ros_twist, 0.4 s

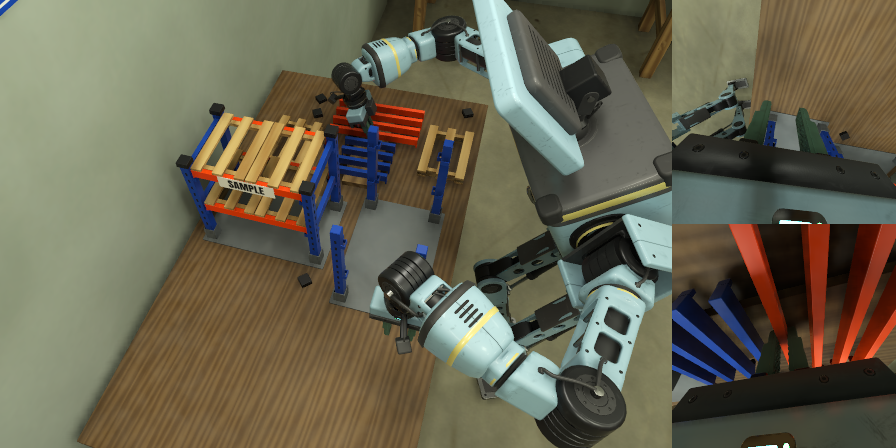R 462 -437 37, -33 11 -94, -32 -95 0, 11. L 476 301 233, 0 1 -100, 94 -35 0, 35. Base. Camera 580 713 1198, 0 -58 -82, -100 5 -4

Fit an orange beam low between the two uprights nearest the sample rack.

right_twist: {linear: {x: 0.001, y: -0.001, z: 0.089}, angular: {x: 0.00, y: 0.00, z: 0.00}}
right_gripper: {position: 0.000}
left_twist: {linear: {x: 0.000, y: 0.000, z: 0.000}, angular: {x: 0.00, y: 0.00, z: 0.00}}
left_gripper: {position: 0.035}
cmd_vel: {linear: {x: 0.000, y: 0.000}, angular: {z: 0.000}}
